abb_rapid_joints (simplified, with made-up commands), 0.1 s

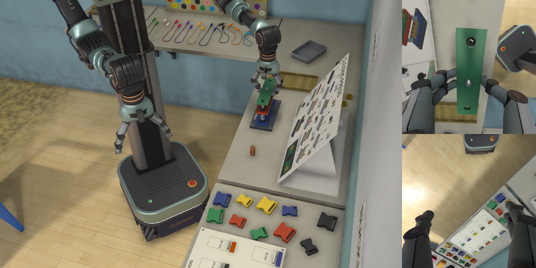R joints 45 -8 68 -6 -112 -87, 619 -171 322, 0 0 -100, 0 100 0, 126, tips 0 -75 146, 12 74 147, -12 74 147. L joints -5 29 97 28 -91 48, 393 391 131, 0 1 -100, -71 -70 -1, 38, tips 0 28 145, 12 -28 146, -12 -28 146. Torso joints 901. Base. Camera 1465 -333 1102, -68 27 -68, 43 90 -8
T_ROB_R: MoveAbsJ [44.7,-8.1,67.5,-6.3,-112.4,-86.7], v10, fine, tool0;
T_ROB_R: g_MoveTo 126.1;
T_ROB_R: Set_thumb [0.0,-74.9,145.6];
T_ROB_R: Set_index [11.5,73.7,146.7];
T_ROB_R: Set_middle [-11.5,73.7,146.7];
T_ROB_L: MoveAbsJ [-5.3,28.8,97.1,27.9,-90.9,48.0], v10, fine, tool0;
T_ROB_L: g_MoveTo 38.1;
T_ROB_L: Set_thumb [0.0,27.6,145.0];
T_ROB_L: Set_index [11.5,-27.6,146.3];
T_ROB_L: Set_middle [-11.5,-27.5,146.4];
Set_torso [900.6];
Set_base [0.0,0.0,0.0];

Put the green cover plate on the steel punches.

T_ROB_R: MoveAbsJ [44.6,-8.1,67.7,-6.3,-112.4,-86.7], v10, fine, tool0;
T_ROB_R: Set_index [11.5,73.6,146.8];
T_ROB_R: Set_middle [-11.5,73.6,146.8];
T_ROB_L: MoveAbsJ [-5.1,27.5,94.9,26.6,-89.2,46.8], v100, fine, tool0;
T_ROB_L: g_MoveTo 23.7;
T_ROB_L: Set_thumb [0.0,5.8,137.5];
T_ROB_L: Set_index [11.5,-10.8,141.5];
T_ROB_L: Set_middle [-11.5,-10.7,141.5];
Set_base [0.0,0.1,0.0];
